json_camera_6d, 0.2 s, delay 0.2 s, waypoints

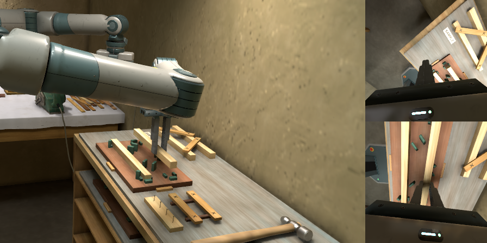R -75 89 1430, -9 96 28, 89 -5 44, 21. L -255 -93 1652, -9 95 29, 99 10 -3, 0. Base. Camera 582, 9 -95 -29
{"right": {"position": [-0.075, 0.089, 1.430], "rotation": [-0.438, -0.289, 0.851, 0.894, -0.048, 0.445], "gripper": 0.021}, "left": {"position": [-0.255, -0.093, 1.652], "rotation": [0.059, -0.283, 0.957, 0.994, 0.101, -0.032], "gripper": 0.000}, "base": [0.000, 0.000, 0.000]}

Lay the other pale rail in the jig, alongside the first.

{"right": {"position": [-0.078, 0.093, 1.432], "rotation": [-0.434, -0.293, 0.852, 0.896, -0.044, 0.441], "gripper": 0.000}, "left": {"position": [-0.254, -0.093, 1.651], "rotation": [0.055, -0.277, 0.959, 0.994, 0.102, -0.028], "gripper": 0.000}, "base": [0.000, 0.000, 0.000]}
